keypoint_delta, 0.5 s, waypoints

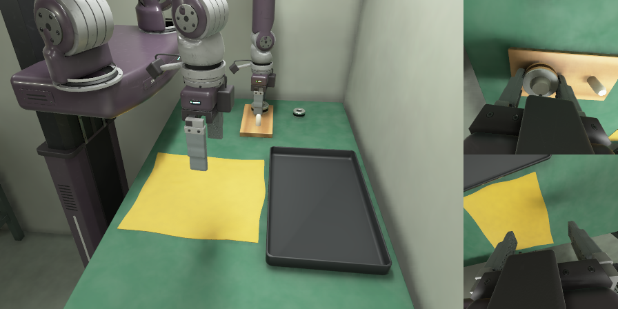R -46 332 527, 0 100 0, -22 0 -98, 94. L 89 518 1071, -1 100 0, -22 0 -97, 58. Base. Camera 552, 0 55 83, 100 1 0

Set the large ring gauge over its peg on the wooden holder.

R500500500 L500502500503500510498500489 B500500500
